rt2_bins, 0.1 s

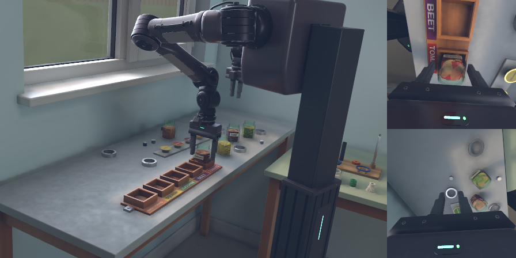R 572 -398 998, 0 0 -100, -100 0 0, 30. L 310 55 872, 0 0 -100, 95 30 0, 74. Base. Camera -722 1136 1421, 68 -67 -29, -68 -73 9

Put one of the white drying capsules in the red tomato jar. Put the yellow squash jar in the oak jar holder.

0 128 128 128 128 128 128 193 128 128 128 128 128 128 84 128 128 128
